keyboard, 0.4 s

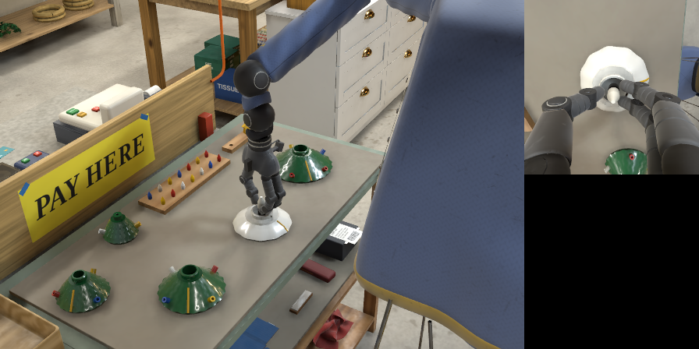R -35 984 1395, -2 100 4, 69 4 -73, 23, tips 0 -23 177, 15 23 178, -15 22 178. Base. Camera 1070, -2 54 84, 100 3 0

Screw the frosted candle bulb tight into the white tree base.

> a1 s1 i1 q35 l1 x10 thumb 0 5 0 index 0 -5 0 middle 0 -5 0
